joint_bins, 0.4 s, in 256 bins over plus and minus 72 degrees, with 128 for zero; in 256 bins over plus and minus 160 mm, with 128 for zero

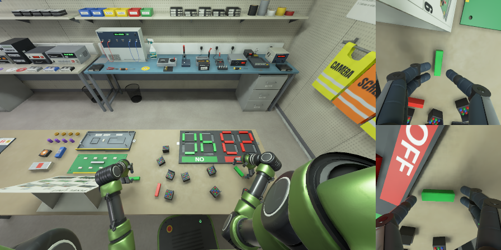R joints 50 -9 113 41 -97 112, 344 -413 814, -3 9 -100, -88 -47 -1, 86, tips 0 -52 145, 12 51 147, -12 51 146. L joints 13 -14 124 15 -72 159, 426 275 850, 0 0 -100, 99 -15 0, 29, tips 0 24 145, 12 -23 146, -12 -23 146. Torso joints 624. Base. Camera 108 -15 1626, 64 -12 -76, -19 -98 0

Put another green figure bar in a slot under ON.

128 128 126 128 130 126 174 128 128 128 128 128 128 128 128 128 128 128 128 128 128 128 59 128 128 128 128 128 128 128 128 128 128 128 128 128
